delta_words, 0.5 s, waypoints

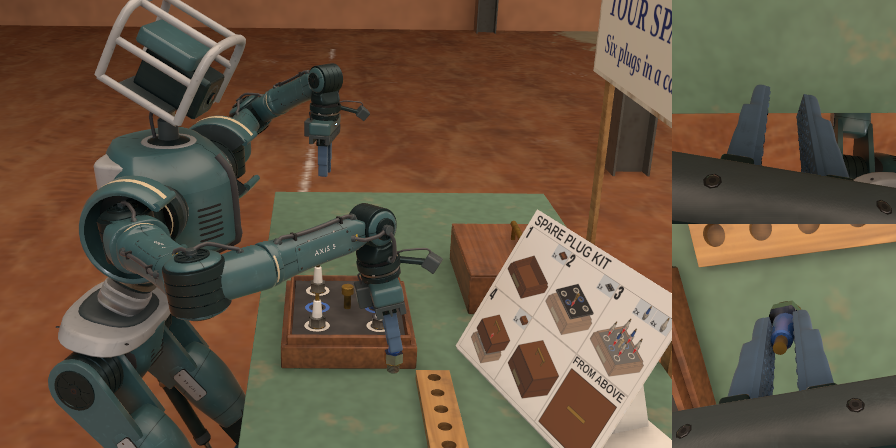R 104 712 1305, 20 98 2, 12 0 -99, 15. L -18 630 1960, 0 100 1, -22 0 -98, 22. Base. Camera 841, 0 36 93, 100 -1 0

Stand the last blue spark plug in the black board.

R left 76 up 12 away 183 ccw 6 close 15 L right 0 close 1 B500500500
